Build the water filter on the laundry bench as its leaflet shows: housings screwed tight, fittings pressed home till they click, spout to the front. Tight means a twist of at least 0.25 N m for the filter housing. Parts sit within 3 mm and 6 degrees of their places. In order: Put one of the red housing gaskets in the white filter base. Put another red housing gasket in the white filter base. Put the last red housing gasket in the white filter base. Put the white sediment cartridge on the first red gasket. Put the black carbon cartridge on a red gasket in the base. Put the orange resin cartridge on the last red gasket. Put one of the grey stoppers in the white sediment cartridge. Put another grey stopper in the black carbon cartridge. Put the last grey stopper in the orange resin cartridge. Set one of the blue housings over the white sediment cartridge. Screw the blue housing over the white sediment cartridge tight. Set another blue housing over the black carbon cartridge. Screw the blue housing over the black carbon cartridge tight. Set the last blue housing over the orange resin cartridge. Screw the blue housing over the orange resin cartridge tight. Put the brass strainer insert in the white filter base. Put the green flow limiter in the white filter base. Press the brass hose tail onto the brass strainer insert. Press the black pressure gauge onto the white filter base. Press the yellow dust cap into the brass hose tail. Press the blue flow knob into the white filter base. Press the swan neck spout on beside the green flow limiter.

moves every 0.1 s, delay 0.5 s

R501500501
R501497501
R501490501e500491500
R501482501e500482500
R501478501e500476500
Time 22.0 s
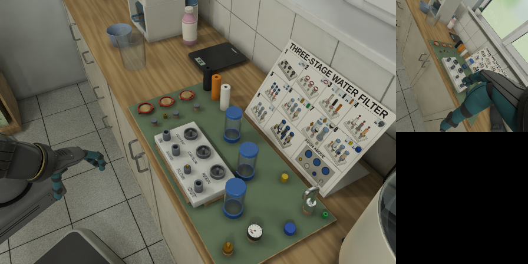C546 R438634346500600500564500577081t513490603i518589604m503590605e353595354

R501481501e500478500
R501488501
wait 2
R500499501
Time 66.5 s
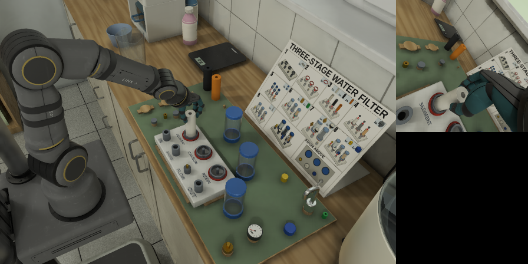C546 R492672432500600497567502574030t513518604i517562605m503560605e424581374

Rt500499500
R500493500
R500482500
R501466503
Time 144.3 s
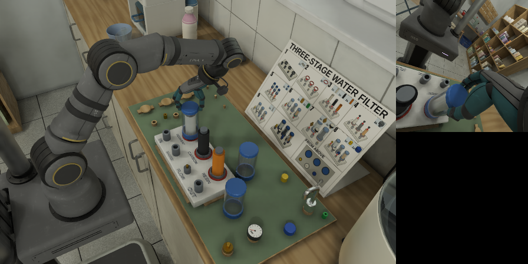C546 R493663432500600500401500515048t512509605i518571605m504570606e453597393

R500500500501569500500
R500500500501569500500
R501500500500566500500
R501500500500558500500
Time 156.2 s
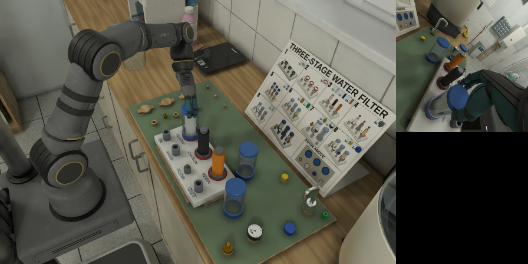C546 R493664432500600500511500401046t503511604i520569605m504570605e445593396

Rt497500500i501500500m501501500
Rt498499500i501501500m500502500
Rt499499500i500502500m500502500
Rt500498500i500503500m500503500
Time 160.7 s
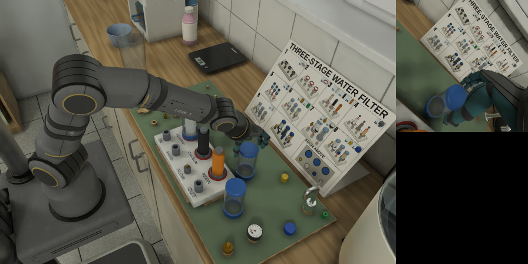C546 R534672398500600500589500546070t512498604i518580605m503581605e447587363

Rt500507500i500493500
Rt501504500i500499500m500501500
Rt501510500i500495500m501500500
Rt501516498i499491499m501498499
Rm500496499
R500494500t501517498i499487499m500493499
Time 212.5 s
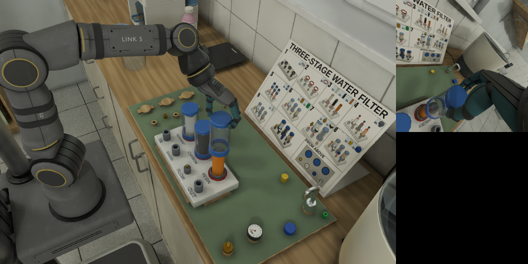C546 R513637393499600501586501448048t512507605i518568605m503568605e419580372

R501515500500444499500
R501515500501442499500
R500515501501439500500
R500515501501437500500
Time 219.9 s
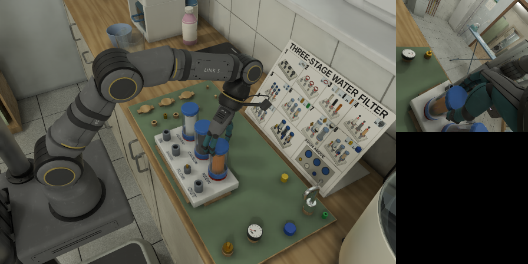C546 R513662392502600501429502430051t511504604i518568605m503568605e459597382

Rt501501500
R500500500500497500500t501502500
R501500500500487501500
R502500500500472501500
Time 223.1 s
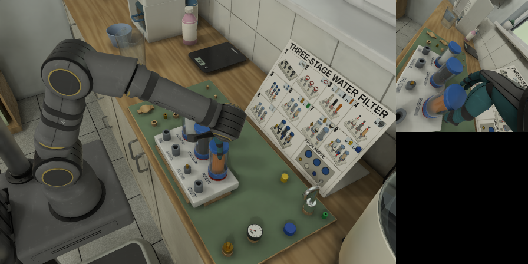C546 R513662394501600499498501600064t512501604i518577605m503578605e442585372

R500500499500480500500
hold
hold
hold
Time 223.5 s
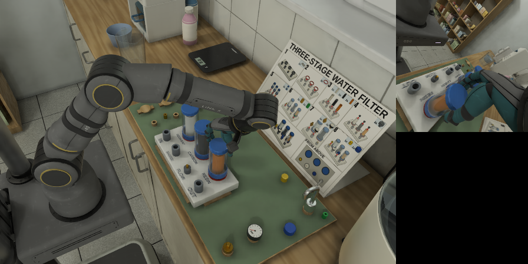C546 R513662393501600500427500569064t512501604i518577605m503578605e458594373

Rt500502500i500499500m500499500
Rt500507500i500493500m500494500
Rt500511500m500489500
Rt500506500i500497500m500498500
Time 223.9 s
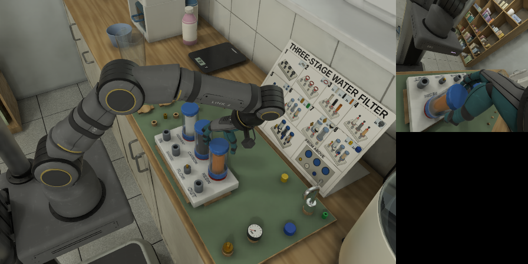C546 R513662393500600500413500549064t512501604i518577605m503578605e462598375

Rt501509500i500494500m501499500
Rt501514499i500490500m501498499
hold
R500500500500508500500t501516498i499487499m500493499
R500500500500519500500i499486499
R500500500500535500500
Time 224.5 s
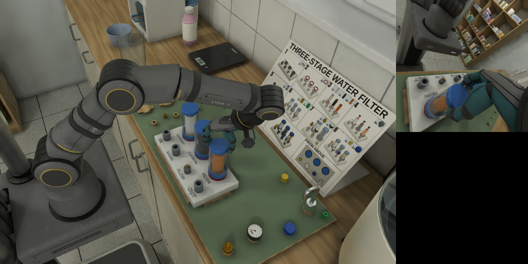C546 R513662393500600500413500549051t513508604i518573605m503571605e462598375

R500500500500549500500
R500500500500559500500
R500500500500564500500
R501500500501565500500
R501500500501565500500
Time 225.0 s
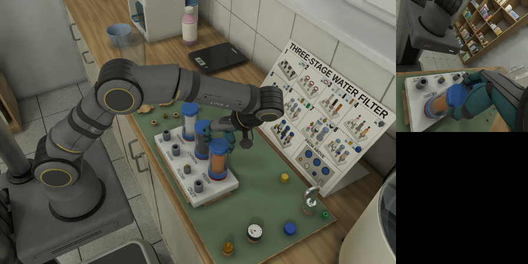C546 R513662393500600500417500556048t512510604i518571605m504571605e461597374

R501500500501565500500
R501500500500565500500
R501500500500562500500
R501500500500558500500
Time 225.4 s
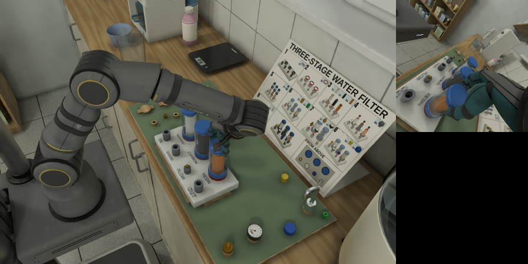C546 R513662393500600499466501594048t513510605i518571605m503571605e451589371

R501500500500553500500
R501500500500547499500
R502500500500542499500
R502500500500539499500
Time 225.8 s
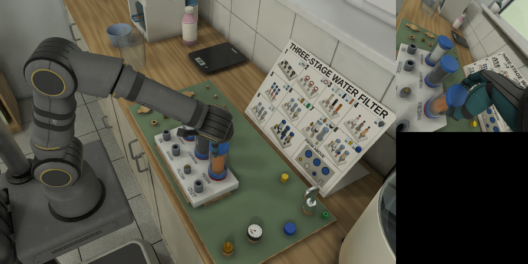C546 R513662393499600500542501591048t513509605i518570605m504570605e434582370

R502500500500538500500
R502500500500539500500
R502500500500540500500
R502500500500545499500
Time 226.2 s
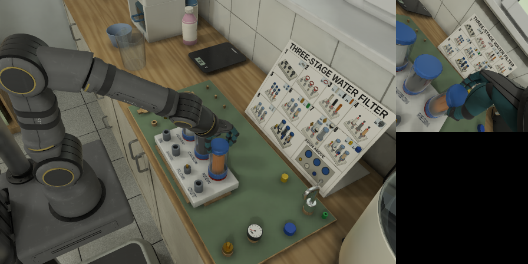C546 R512662393499600500588501547048t513510604i518571605m503571605e422580368

R502500499500553499500
R502500499499560499500
R502500499499565500500
R502500499499566500500
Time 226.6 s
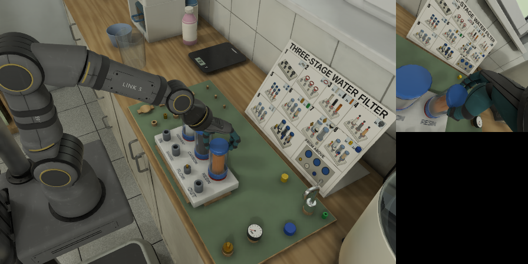C546 R513662393499600500600501503048t512510604i518571605m503571605e420580370

R502500499500566500500
R502500499500566500500
R501500499500566500500t503518498i500489499m500496500
R501500499500566501500
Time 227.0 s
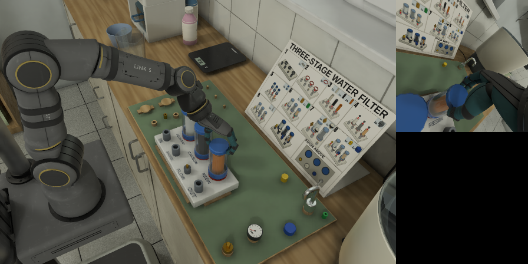C546 R513662393499600501585501448048t512509604i518570605m503570605e427581372

R501500499500565501500
R501500499500561501500t505518498i499489499e535527504
R500500499500552501500
R501500499500538501500
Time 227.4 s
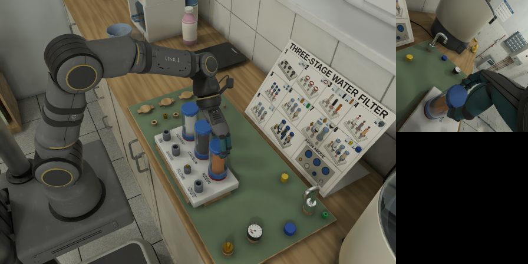C546 R513662393501600501524501403048t511509604i518570606m503570605e443586377

R501500499501522501500
hold
hold
hold
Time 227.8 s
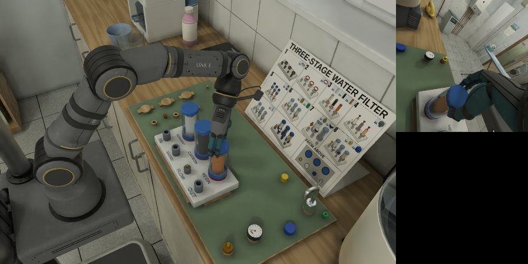C546 R513662393501600500450500413048t511509604i518570606m503571605e457595381

Rt503514498i499491499m500496499
Rt501505500i500496500m500499500
Rt500499500i500501500m500501500
Rt500499500i500501500m500501500
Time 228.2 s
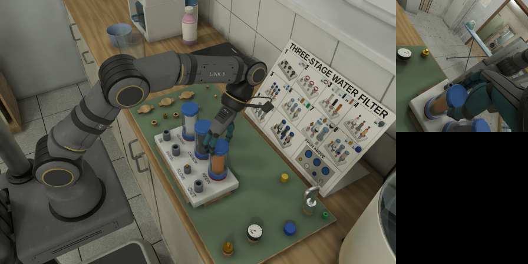C546 R513663393500600500424500435048t512509605i518570606m503571605e462599381

R501500500500500500500t500498500i500502500m500502500
Rt500498500i500502500m500503500
R500500500t501494500i500505500m500505500
Rt501494500i500506500m500505500
Ri500503500
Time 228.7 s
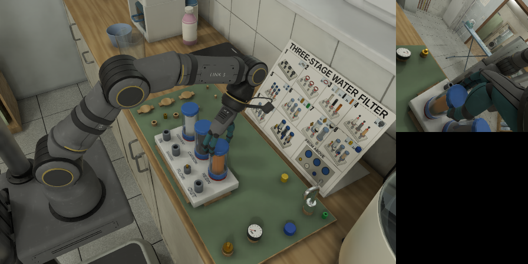C546 R513663393500600500424500435052t512508605i518572605m503572605e462599381

Rm501501500
R500500500500499500500
R500500500500489500500
R501499500500475500500
R500499500500458500500
R500499501500444500500
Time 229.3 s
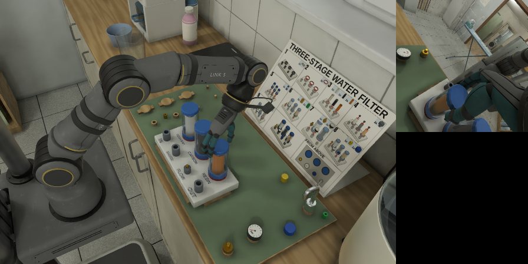C546 R513663393500600500424500435063t512502605i518578606m503578605e462599381

R500499501500435500500
R500499501500432500500
R500499500500431500500
R500499500500431500500
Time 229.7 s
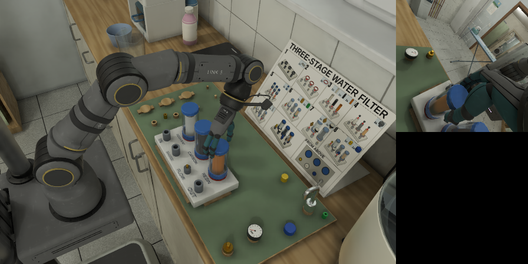C546 R513663393500600500436500423064t513501605i518577606m504578605e461598381

R500499500500431499500
R499499500500432499500
R499499500500432499500
R499500500500434500500
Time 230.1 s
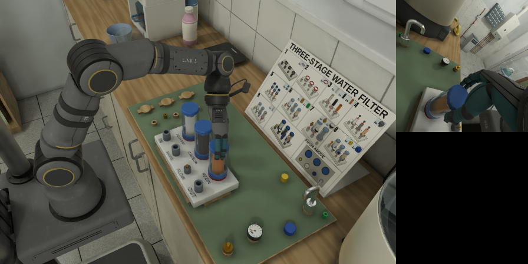C546 R513663393500600501506501400064t513501605i518577606m504577605e449590380

R500499500500442500500
R501499499501452499500
R502498499501460499500
R502499499501463499500
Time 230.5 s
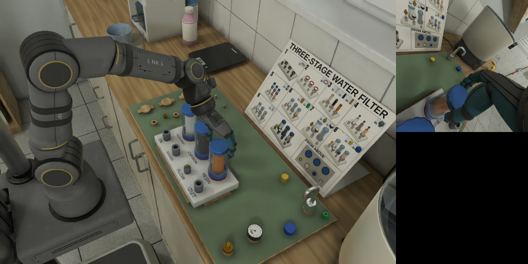C546 R513663394499600500577501436064t513501605i518577606m504577605e432582374

R502499498500464500500
R502500498500463500500
R502499499500463499500
R501499500500458499500
